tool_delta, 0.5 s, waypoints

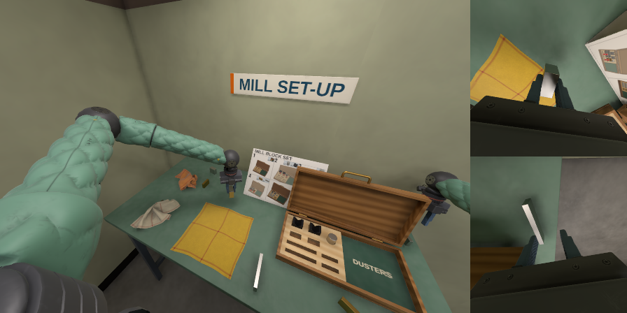R 852 652 455, -10 97 -23, 97 5 -23, 45. L -25 620 628, 0 100 1, 99 0 17, 25. Base. Head 22 32. Camera 1609, 0 54 84, 100 0 0

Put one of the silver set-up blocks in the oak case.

R501488509504501499500 L354644503500499434475 B500500500
